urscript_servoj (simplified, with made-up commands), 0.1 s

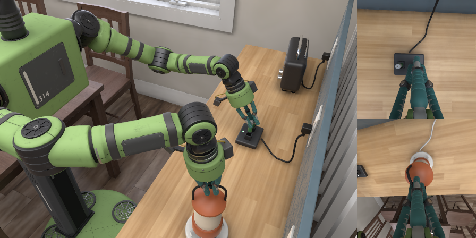R joints 95 9 -90 48 -86 83 -164, 634 -52 219, 13 12 -98, 40 -91 -6, 10. L joints 42 38 -25 80 40 -78 43, 636 344 103, 50 0 -86, 43 -87 25, 16. Torso joints 793. Camera 765 -451 823, -35 65 -67, 89 45 -3
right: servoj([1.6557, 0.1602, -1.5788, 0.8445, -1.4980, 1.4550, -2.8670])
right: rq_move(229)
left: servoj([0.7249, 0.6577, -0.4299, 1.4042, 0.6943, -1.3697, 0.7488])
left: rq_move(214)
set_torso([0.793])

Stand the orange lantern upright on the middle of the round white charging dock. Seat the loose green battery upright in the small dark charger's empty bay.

right: servoj([1.6296, 0.1646, -1.5872, 0.8580, -1.5096, 1.4278, -2.8599])
right: rq_move(255)
left: servoj([0.7061, 0.6583, -0.4240, 1.4008, 0.6980, -1.3490, 0.7452])
left: rq_move(253)
